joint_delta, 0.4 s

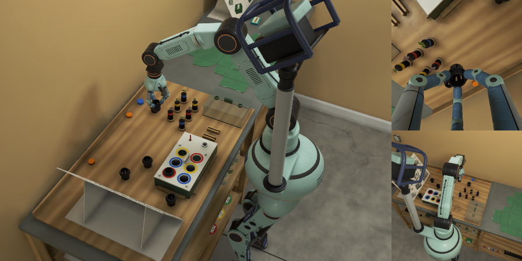R joints -6 28 91 -1 56 -17, 532 57 1041, 1 0 -100, 91 41 0, 30, tips 0 -22 146, 21 12 147, -19 13 147. Torso joints 314. Base. Camera -213 1238 2313, 29 -63 -72, -90 -44 2

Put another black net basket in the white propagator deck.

R464462557495482538486t500512495i482491491m516489491 B500500500
